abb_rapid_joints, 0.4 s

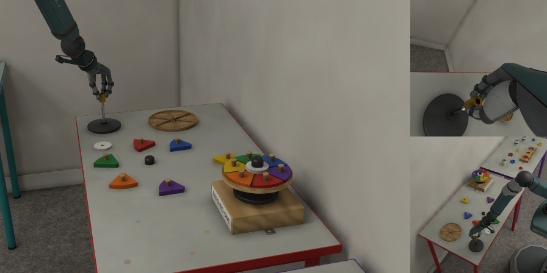R joints -44 43 112 -13 -1, 456 401 127, 2 1 -100, 72 70 3, 14, tips 15 32 124, 23 60 125, 6 61 125. Torso joints 678. Base. Camera 470 -1396 761, 18 89 -41, 98 -19 0
MoveAbsJ [-43.8,42.7,111.7,-12.9,-0.7], vmax, fine, tool0;
g_MoveTo 14.1;
Set_thumb [14.6,31.5,123.8];
Set_index [23.2,60.0,125.4];
Set_middle [5.8,61.2,125.3];
Set_torso [678.2];
Set_base [0.0,0.0,0.0];

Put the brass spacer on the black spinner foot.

MoveAbsJ [-43.8,47.1,110.3,-15.9,-0.6], vmax, fine, tool0;
g_MoveTo 0.2;
Set_thumb [16.2,41.4,121.2];
Set_index [22.1,53.9,123.5];
Set_middle [5.8,55.6,123.2];
